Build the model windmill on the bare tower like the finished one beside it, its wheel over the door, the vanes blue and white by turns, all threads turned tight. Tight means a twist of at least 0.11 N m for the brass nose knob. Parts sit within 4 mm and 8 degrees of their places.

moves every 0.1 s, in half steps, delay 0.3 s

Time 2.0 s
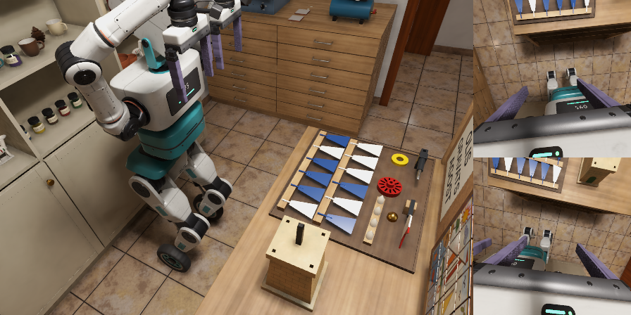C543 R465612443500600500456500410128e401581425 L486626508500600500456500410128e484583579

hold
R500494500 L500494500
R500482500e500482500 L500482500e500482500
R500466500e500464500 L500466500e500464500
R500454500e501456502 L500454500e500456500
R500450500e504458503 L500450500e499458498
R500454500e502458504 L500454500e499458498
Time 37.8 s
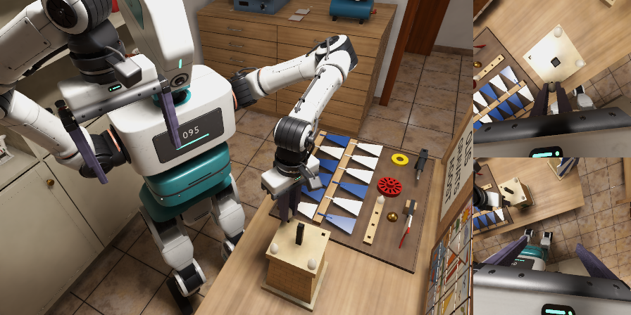C543 R451595353500600500417500444128e387563369 L521668372500600500416500447019e556594438

L501502502
L501506502498498501500
L501510502
L500512500
L500512500
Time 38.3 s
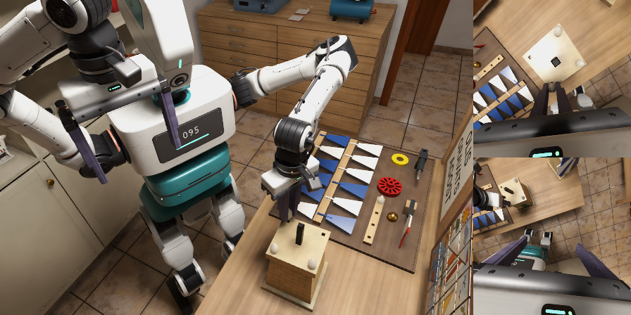C543 R451595353500600500417500444128e387563369 L521668372500600500416500446019e556595438

L500510500
L500510500
L500512500
L500512500
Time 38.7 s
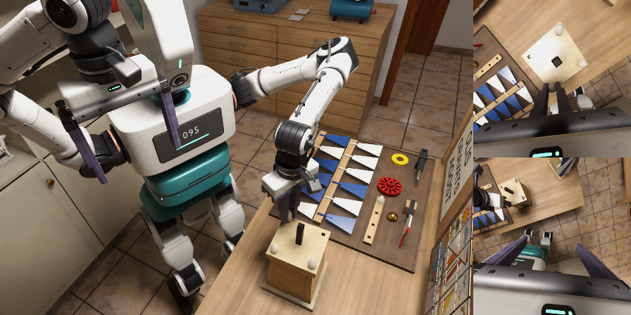C543 R451595353500600500417500444128e387563369 L521671372500600499416500446019e557596439

L500510500
hold
hold
hold
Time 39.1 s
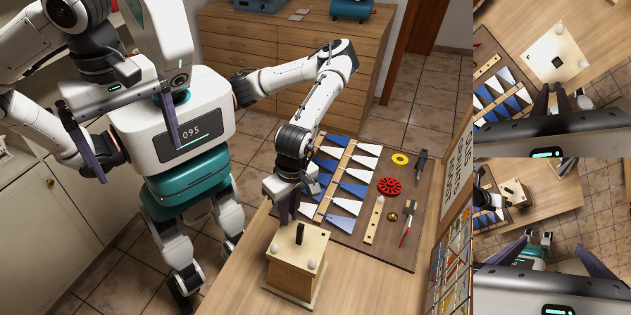C543 R451595353500600500417500444128e387563369 L521673372500600499416500446019e558597438

L500500500500500500516
hold
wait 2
L500494500
L500478500
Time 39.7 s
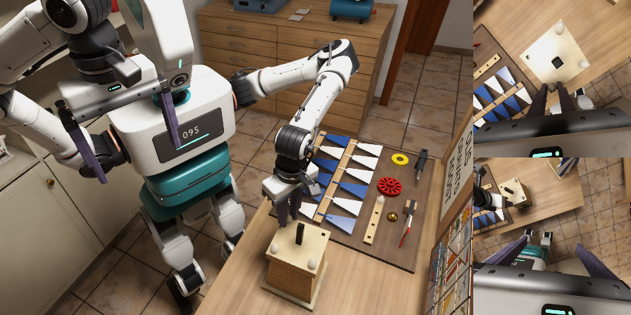C543 R451595353500600500417500444128e387563369 L521673372500600499416500446034e558597438

L500464500
L500458500e490480507
L504456503
L510454506
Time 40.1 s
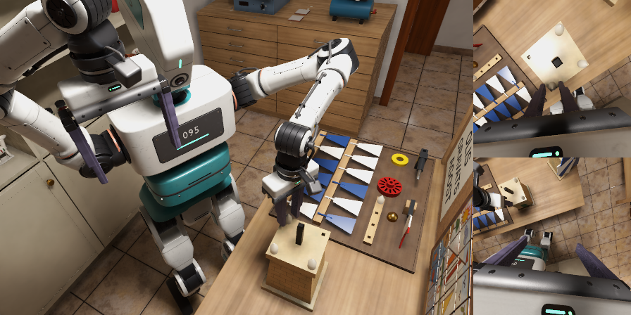C543 R451595353500600500417500444128e387563369 L521670372500600499416500446035e558596438

L525464514
L549488526
L571512538500502500500
L586534546e536528562
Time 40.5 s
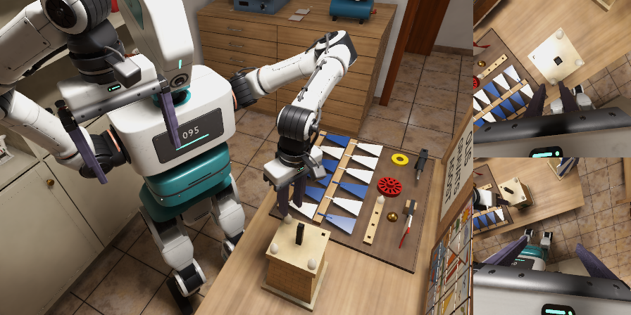C543 R451595353500600500417500444128e387563369 L523660373500600499416499446035e556593441

L593548551502502499500e536534567
L596550552e534542566
L595550550502502499500e526540565
L595548550
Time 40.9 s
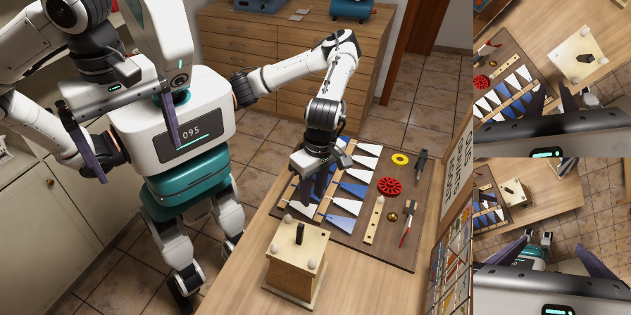C543 R451595353500600500417500444128e387563369 L540664382500600499415499447035e563597452

L598546551
L598546551500502500500
L598544551
L600544550501502497500e504528543
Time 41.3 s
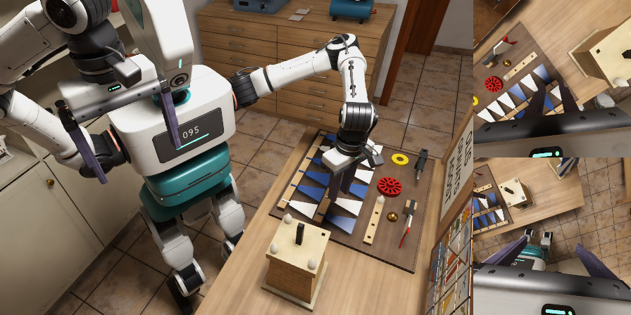C543 R451595353500600500417500444128e387563369 L561675393500600500415499448035e569606467

L600544550e500520536
L597546549
L590554544
L577562537
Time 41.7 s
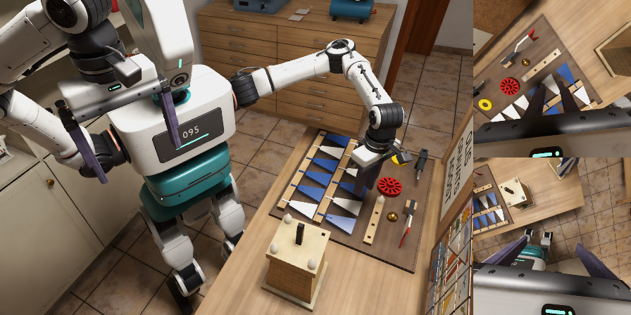C543 R451595353500600500417500444128e387563369 L583686405499600500414499449035e571615478

L557564527499502498500
L530556514
L511540503
L502518499
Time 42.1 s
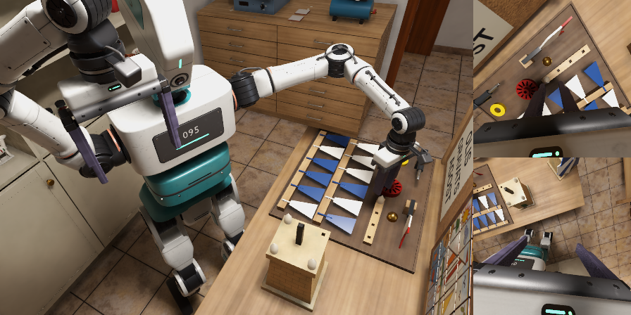C543 R451595353500600500417500444128e387563369 L602698414499600500414499449035e572621482

hold
hold
hold
L498514501
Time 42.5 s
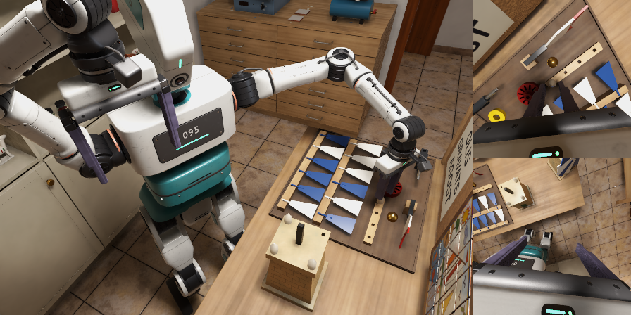C543 R451595353500600500417500444128e387563369 L604706415500600500413500450035e572624482

L497528499503500501500
L499532498
L499528498
L500526500
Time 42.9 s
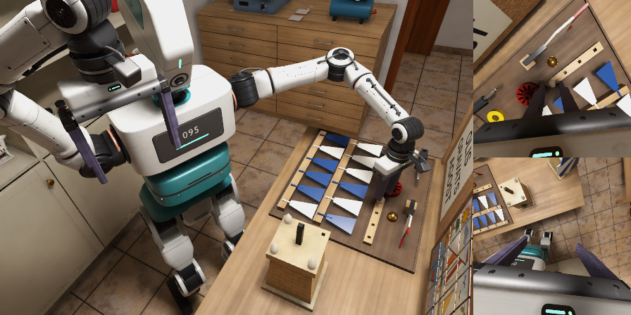C543 R451595353500600500417500444128e387563369 L604708416500600500413500450035e572624482

L500522500
L501514502
hold
hold
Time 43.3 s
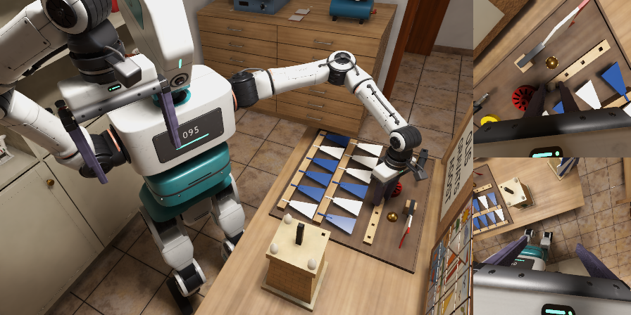C543 R451595353500600500417500444128e387563369 L604714415500600501413500450035e573626480

hold
L499498498500500500466
hold
L500500500
hold
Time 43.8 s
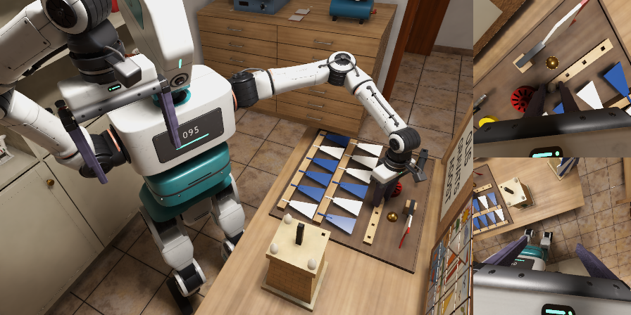C543 R451595353500600500417500444128e387563369 L604715415500600501413500450035e573626480

hold
hold
L500492500
L500474500
L496456497
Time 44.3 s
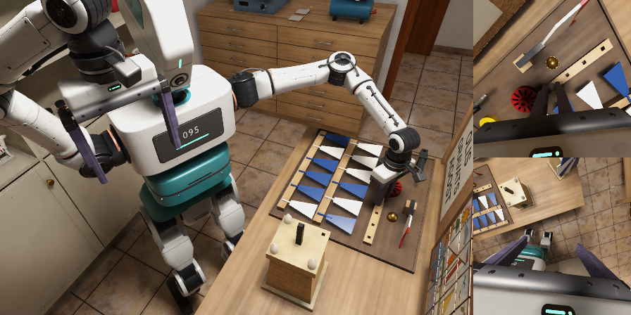C543 R451595353500600500417500444128e387563369 L604715415500600501413500450019e573626480

L492442493
L477434480
L452428459500498500500
L432430441
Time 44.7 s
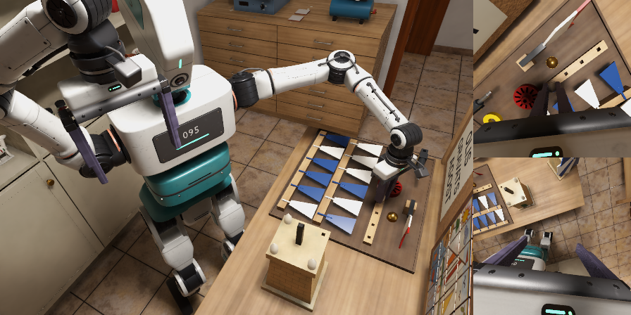C543 R451595353500600500417500444128e387563369 L604709415500600500413500450019e573625481

L419436429
L414444425501498502500e498464443
L414446425e493460438
L414446427e490462436
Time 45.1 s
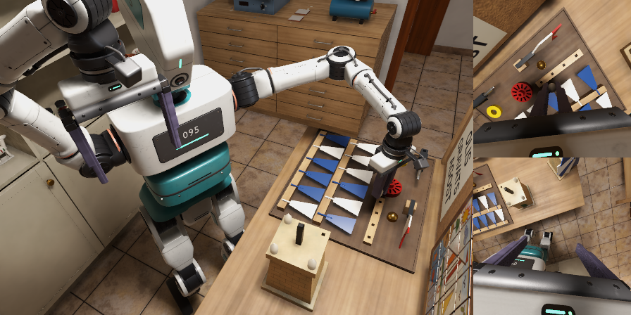C543 R451595353500600500417500444128e387563369 L594694407501600500414501449019e572621478

L414444427e485464431
L415442426498498501500e480462425
L417440425e474462426
L418440427501498502500e467464422
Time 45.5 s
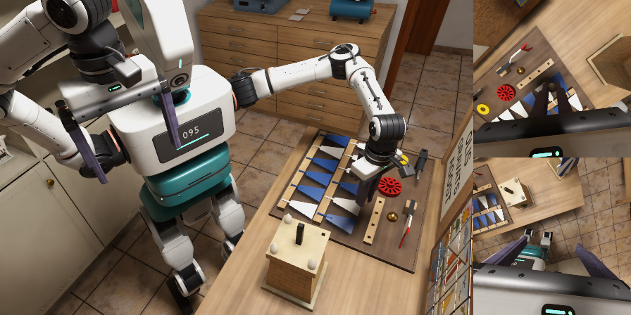C543 R451595353500600500417500444128e387563369 L575682390500600501414501448019e571612465

L419442429e461466423
L427458436e461472432
L441482445
L460508462498498501500
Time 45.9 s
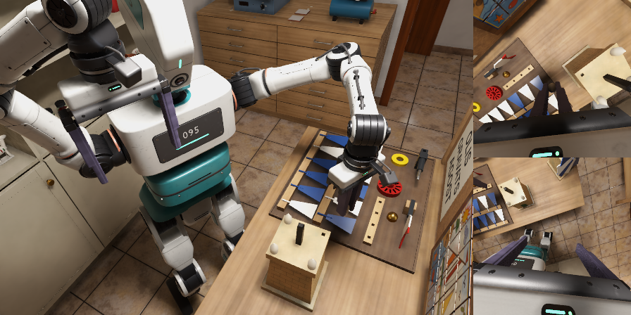C543 R451595353500600500417500444128e387563369 L556668374500600501415501447019e565604448

L482532482
L495534496
hold
hold
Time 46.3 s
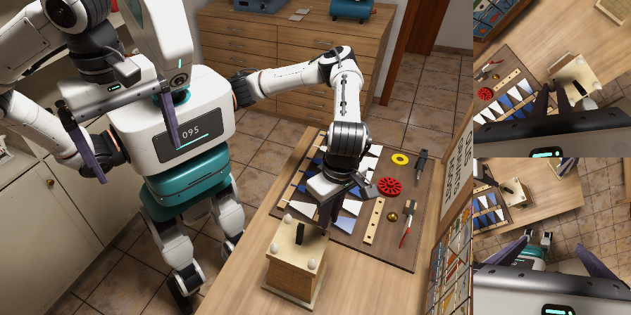C543 R451595353500600500417500444128e387563369 L543664362500600501416501446019e558600435

hold
L500500500
hold
L500506500
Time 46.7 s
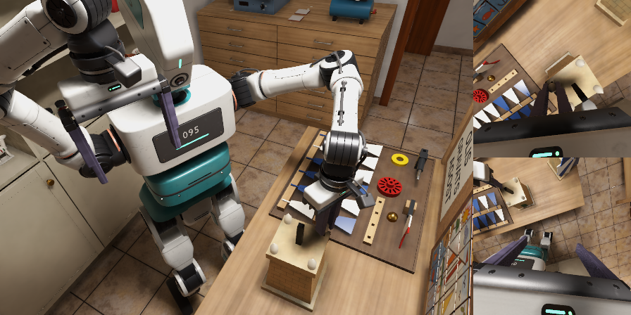C543 R451595353500600500417500444128e387563369 L542668361499600501416500446019e559602434

L500510500497502499500
L502510499
L502510499
L500512500
L500512500
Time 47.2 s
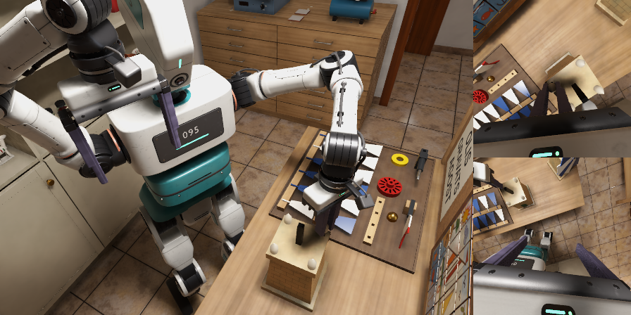C543 R451595353500600500417500444128e387563369 L542669361500600500415500447019e559603435

L500510500
L500510500
L500510500
L500506500
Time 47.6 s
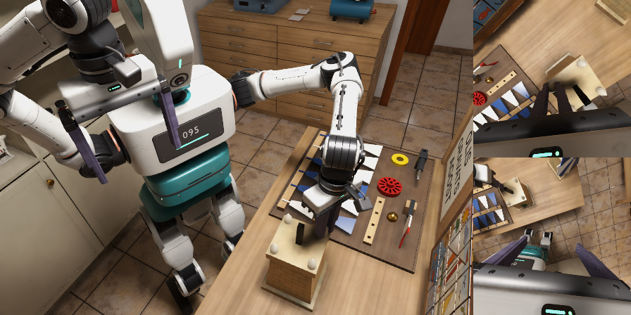C543 R451595353500600500417500444128e387563369 L542671361500600500415500447019e560604435

L500502500
hold
hold
L500500500500500500516
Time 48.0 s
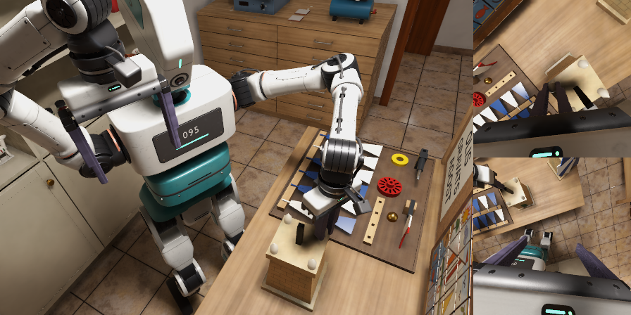C543 R451595353500600500417500444128e387563369 L542673361500600500415500447019e560605435

hold
hold
hold
L500490500
L500474500
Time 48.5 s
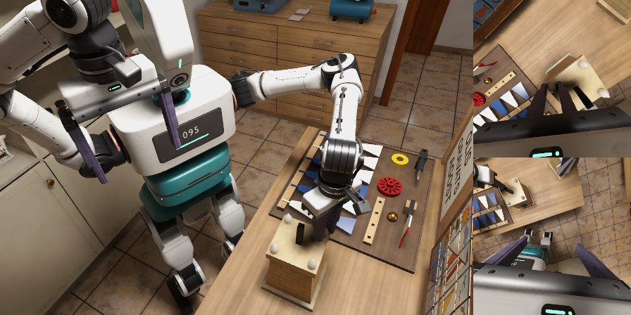C543 R451595353500600500417500444128e387563369 L542674361500600500415500447035e560605435

L500460500e490478503
L498456501
L505456506500494500500
L519456515499488498500
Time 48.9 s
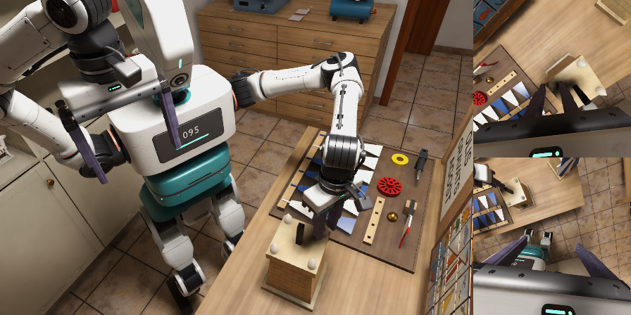C543 R451595353500600500417500444128e387563369 L542670361500600499415499447035e560604435

L540470534498476496500
L563496553495462494500
L584518567494450492500e533504582
L593528576494444492500e531510587
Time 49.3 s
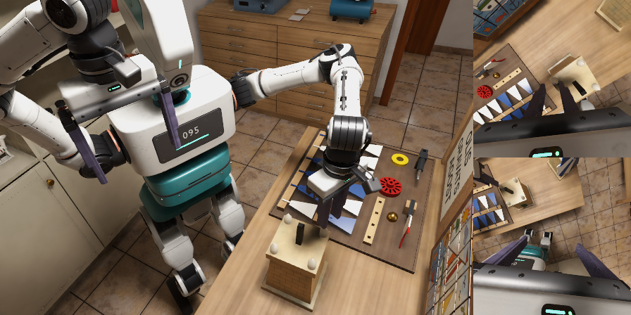C543 R451595353500600500417500444128e387563369 L545660364501600499419500441035e558599437

L595534577495444491500e527518585
L594536575495444491500e522524579
L597536576494446492500e517528577
L597534576494446492500
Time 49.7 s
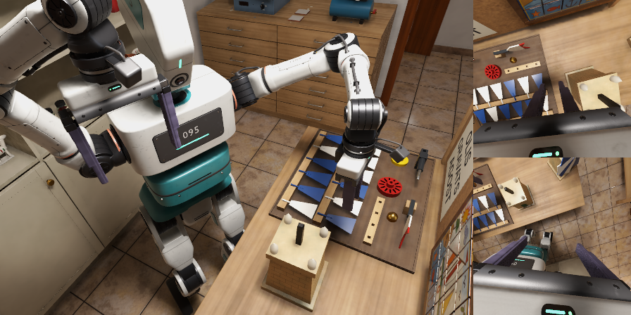C543 R451595353500600500417500444128e387563369 L564664379508600496448500415035e565600454

L595532577495446491500
L596532579495446491500
L598530578495446489500e501528555
L598530578495446489500e501534547
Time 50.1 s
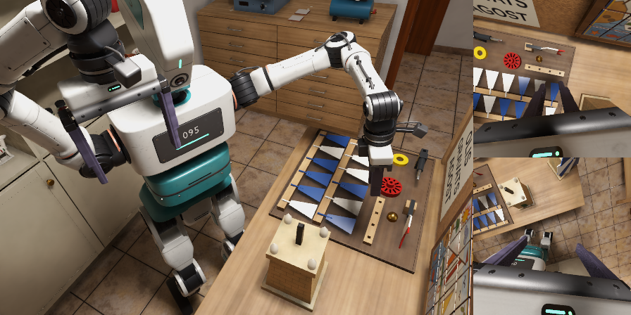C543 R451595353500600500417500444128e387563369 L585672396516599496487498401035e569607472

L597526576495448491500e501542542
L596528579495448491500e499534534
L596526579495448491500e495518530
L596526579494450492500
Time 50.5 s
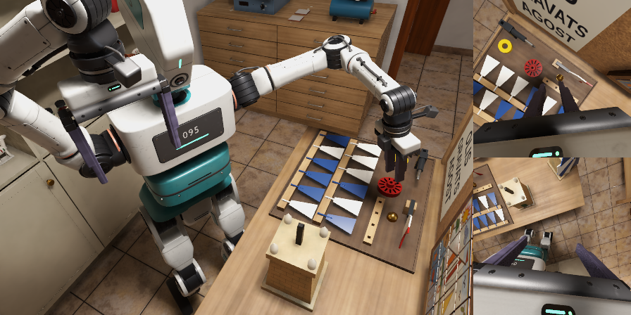C543 R451595353500600500417500444128e387563369 L607679413523597500529493404035e570615485

L596528579495450491500
L596534579495450491500
L589542574495456491500
L576552565495462491500
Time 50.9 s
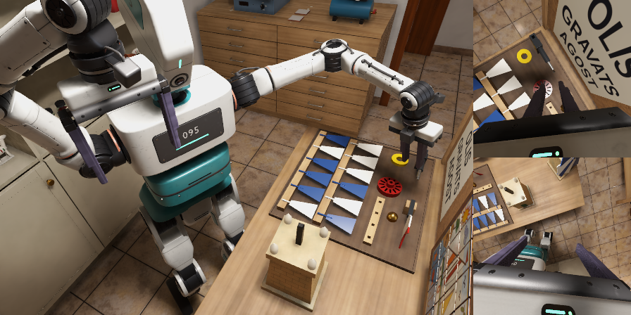C543 R451595353500600500417500444128e387563369 L629685431527596505563486423035e570620491

L554556544496472493500
L528552519498486496500
L509536504
L502516499
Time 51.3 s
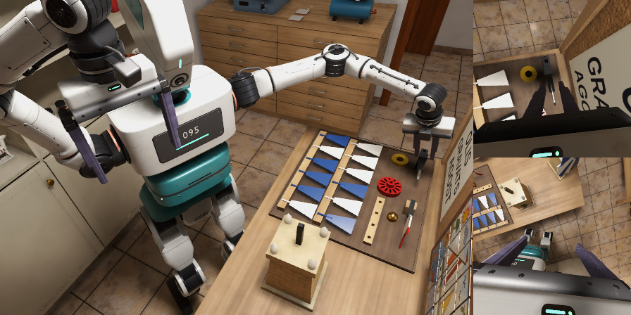C543 R451595353500600500417500444128e387563369 L647695447530595512583480448035e571624489

hold
hold
hold
L497516499
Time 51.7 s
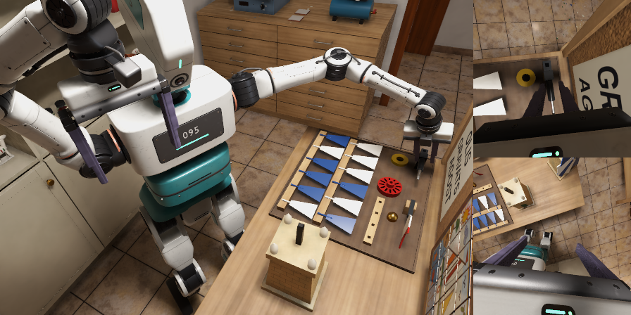C543 R451595353500600500417500444128e387563369 L649702449530595512585479451035e572626487

L496532500
L498536501
L500528500
L500516500
hold
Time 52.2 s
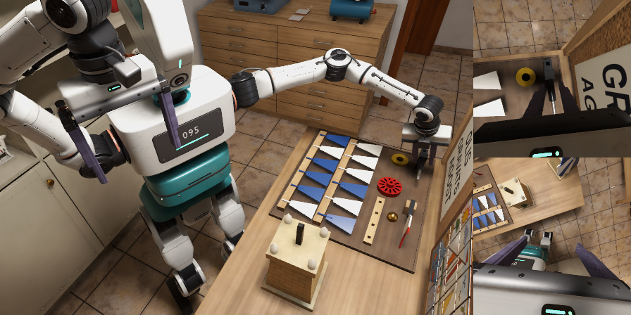C543 R451595353500600500417500444128e387563369 L649705448530595512585479451035e572627487

hold
hold
L500500500500500500466
hold
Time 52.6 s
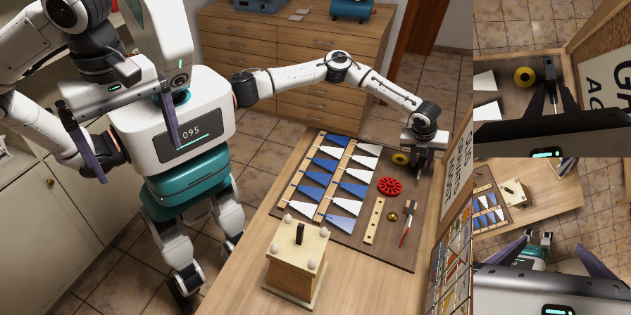C543 R451595353500600500417500444128e387563369 L649709449530595512585479451035e572628487

hold
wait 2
L500500500
L500490500
L500474500
